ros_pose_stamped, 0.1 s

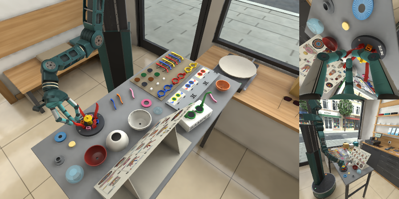R 540 -146 100, 39 43 -81, -91 33 -26, 17, tips 0 -17 152, 14 8 152, -15 8 152. Base. Camera 1014 160 759, -65 5 -75, 7 100 1
pose: {position: {x: 0.5398, y: -0.1463, z: 0.1001}, orientation: {x: -0.574, y: 0.759, z: 0.057, w: 0.302}}
gripper: {position: 0.0173}
thumb: {thumb_x: 0.0000, thumb_y: -0.0174, thumb_z: 0.1522}
index: {index_x: 0.0145, index_y: 0.0083, index_z: 0.1520}
middle: {middle_x: -0.0145, middle_y: 0.0084, middle_z: 0.1519}
base: {forward: 0.0000, left: 0.0000, turn_left: 0.000}

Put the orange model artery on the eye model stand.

pose: {position: {x: 0.5370, y: -0.1558, z: 0.1090}, orientation: {x: -0.578, y: 0.757, z: 0.055, w: 0.300}}
gripper: {position: 0.0201}
thumb: {thumb_x: 0.0000, thumb_y: -0.0184, thumb_z: 0.1522}
index: {index_x: 0.0163, index_y: 0.0093, index_z: 0.1521}
middle: {middle_x: -0.0155, middle_y: 0.0093, middle_z: 0.1519}
